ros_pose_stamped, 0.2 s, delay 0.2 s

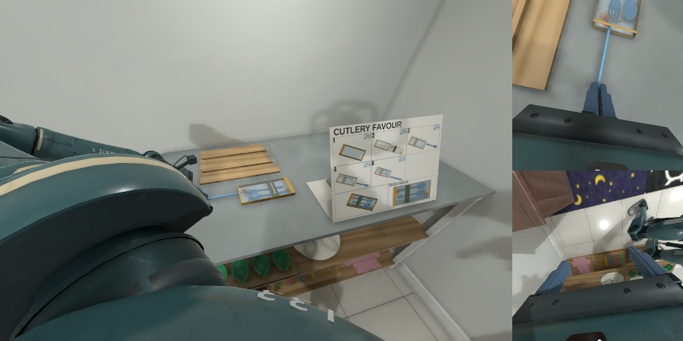R 286 -480 166, 8 15 -98, -87 49 1, 107. L 244 480 20, 48 -28 -83, -51 -86 0, 5. Base. Head 45 40. Camera 89 60 487, 54 54 -64, 71 -71 0
right_pose: {position: {x: 0.2857, y: -0.4805, z: 0.1657}, orientation: {x: -0.504, y: 0.859, z: 0.047, w: 0.074}}
right_gripper: {position: 0.1075}
left_pose: {position: {x: 0.2442, y: 0.4802, z: 0.0203}, orientation: {x: 0.924, y: -0.252, z: 0.278, w: 0.075}}
left_gripper: {position: 0.0045}
base: {forward: 0.0000, left: 0.0000, turn_left: 0.000}
head: {pan: 0.786, tilt: 0.698}

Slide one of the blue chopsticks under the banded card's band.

right_pose: {position: {x: 0.2855, y: -0.4808, z: 0.1656}, orientation: {x: -0.504, y: 0.859, z: 0.047, w: 0.074}}
left_pose: {position: {x: 0.2500, y: 0.4768, z: 0.0206}, orientation: {x: 0.924, y: -0.252, z: 0.279, w: 0.075}}
left_gripper: {position: 0.0003}
base: {forward: -0.0001, left: 0.0000, turn_left: 0.000}
